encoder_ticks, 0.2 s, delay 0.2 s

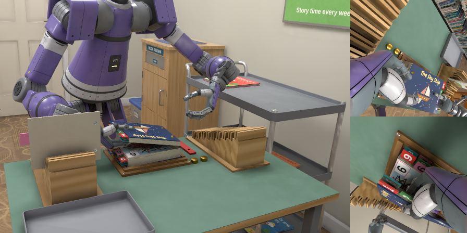R joints 1 24 9 112 88 -73 102, 353 -138 109, 33 92 19, 6 18 -98, 16, tips 16 36 123, 22 66 126, 4 67 124, -12 66 121. L joints 45 46 -31 107 94 -69 77, 410 72 180, -39 -91 -15, -55 10 83, 36, tips 15 -21 125, 21 -72 125, 4 -73 125, -12 -73 122. Torso joints 456. Base. Camera 1276 -798 538, -70 65 -31, 67 74 4
2063,2326,2152,3327,3045,1223,3209,16,16,36,123,22,66,126,4,67,124,-12,66,121,2556,2571,1697,3261,3115,1259,2926,36,15,-21,125,21,-72,125,4,-73,125,-12,-73,122,456,0,0,2048

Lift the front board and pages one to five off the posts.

2063,2332,2156,3346,3052,1220,3229,0,18,61,112,20,45,119,4,59,122,-12,63,120,2556,2571,1697,3260,3115,1259,2926,36,15,-21,125,21,-72,126,4,-73,125,-12,-73,122,457,0,0,2048
